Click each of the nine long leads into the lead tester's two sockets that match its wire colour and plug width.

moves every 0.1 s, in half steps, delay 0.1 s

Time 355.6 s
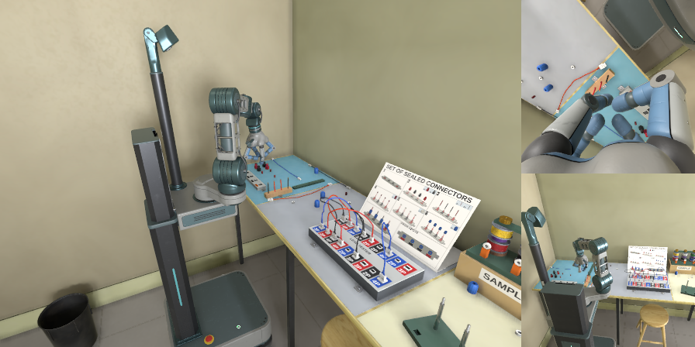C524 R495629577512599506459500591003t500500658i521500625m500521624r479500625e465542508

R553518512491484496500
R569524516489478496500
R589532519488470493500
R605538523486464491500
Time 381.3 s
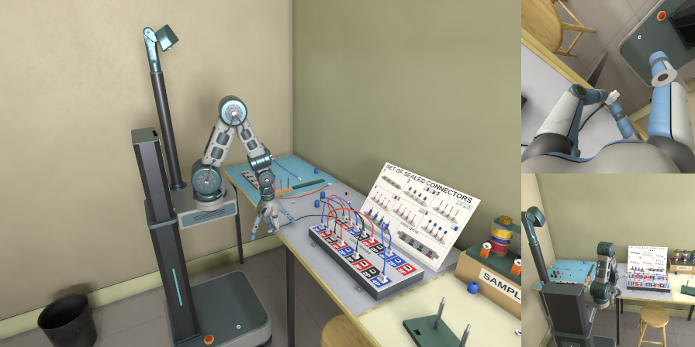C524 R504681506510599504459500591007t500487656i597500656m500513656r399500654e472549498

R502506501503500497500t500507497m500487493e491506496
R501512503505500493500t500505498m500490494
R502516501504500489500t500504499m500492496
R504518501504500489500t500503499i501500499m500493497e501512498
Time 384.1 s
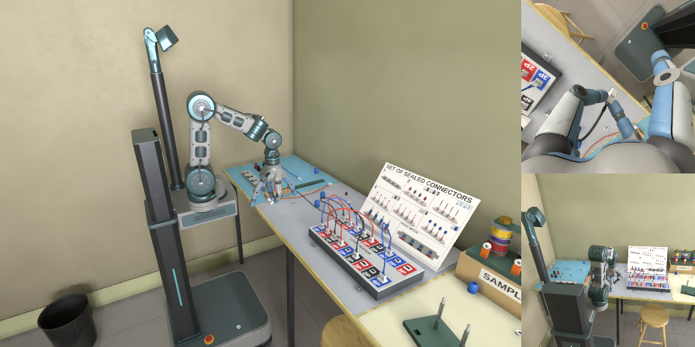C524 R507638511505600499465503593006t500488656i599500655m500513657r401500655e441542492

R504390563502548471500
R508406574508562467500e469502475
R517422575517570466500e498504471
R525436569524574475500e528502483
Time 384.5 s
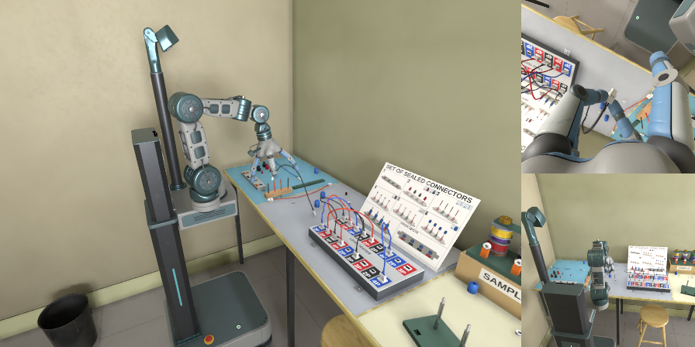C524 R509618525527596497507501600006t500488656i597500656m500513656r403500656e434542486

R539448562530576490500
R542456559530576501500
R540458558528576504500
R541460554528576504500
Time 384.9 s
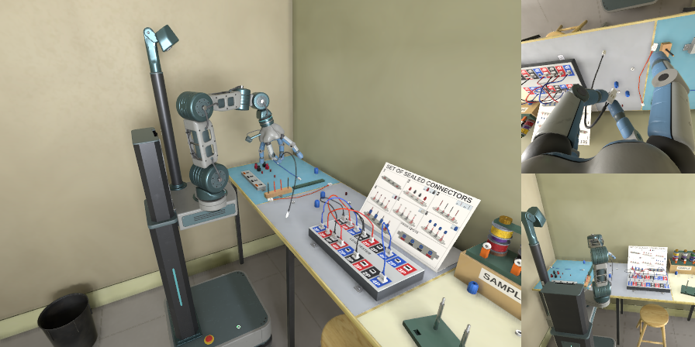C524 R517607537530595501558481579006t500488656i597500656m500513656r403500656e445542491

R543462555528574504500
R540462547529574502500
R537464538528576500500
R536468524526576499500
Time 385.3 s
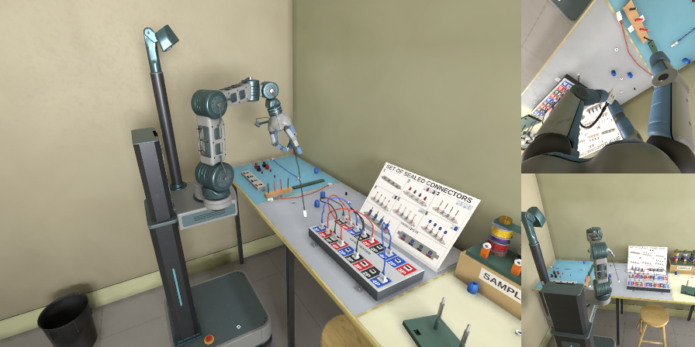C524 R526599547529596505590471531006t500488656i597500656m500513656r403500656e454542498

R532472510524576498500
R531476497524576498500
R528478483523576500500e507506515
R525480473523576500500
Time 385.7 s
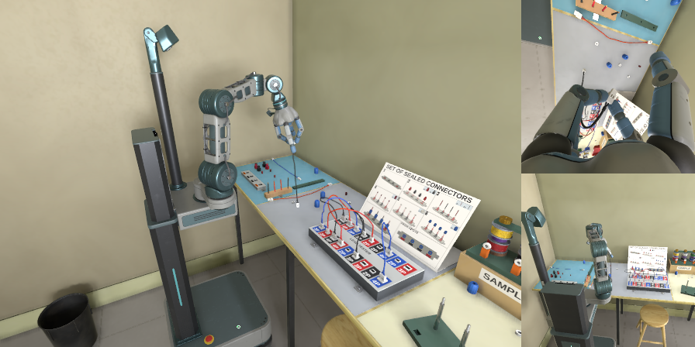C524 R532594547532595505592471473006t500488656i597500656m500513656r403500656e458543503

R525482469522574498500
R525484469522570498500
R524486471520566499500
R518488475516558502500
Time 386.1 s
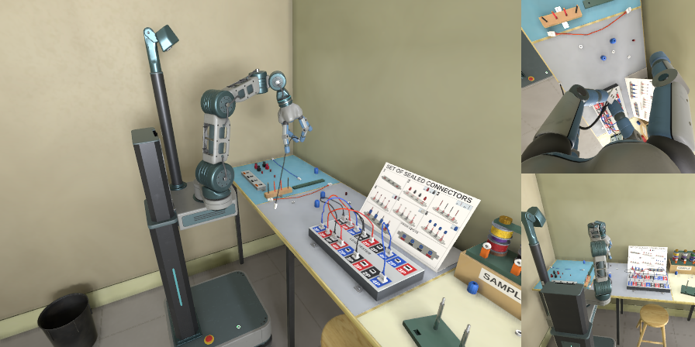C524 R537590540534594503565479427006t500488656i597500656m500513656r403500656e460543504

R516490480515546501500
R512494485511536500500
R508494486508526497500
R507496494504514495500
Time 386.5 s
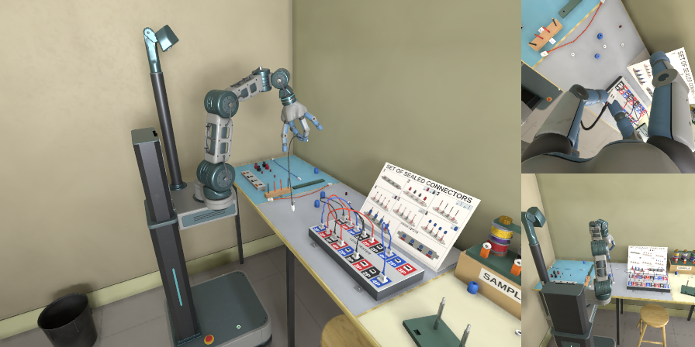C524 R540589537535594502541486410006t500488656i597500656m500513656r403500656e462544505

R503498499501506498500
R500500500
R500502500500500500500
hold
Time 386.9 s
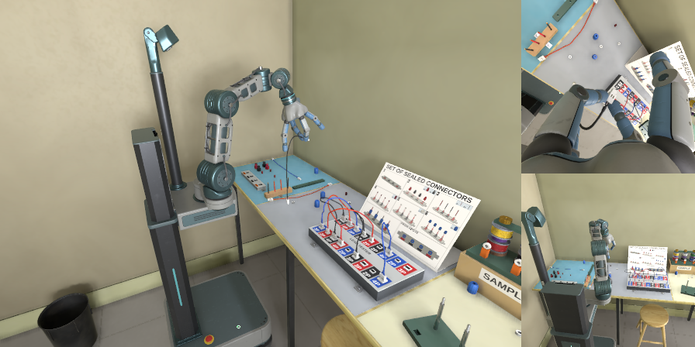C524 R541589537536593501538486409006t500488656i597500656m500513656r403500656e462544505

hold
hold
hold
hold
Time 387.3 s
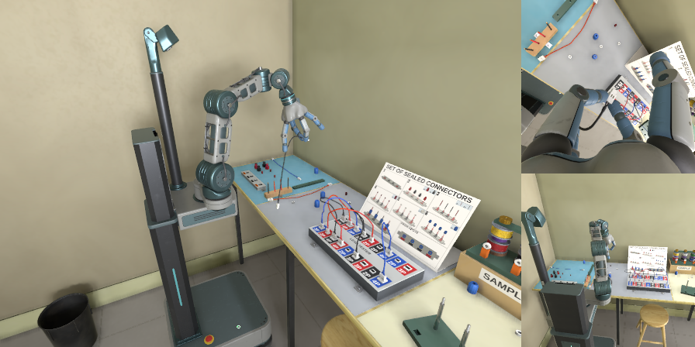C524 R540589537536593501538486409006t500488656i597500656m500513656r403500656e461544504

hold
hold
B499500502
B498500507
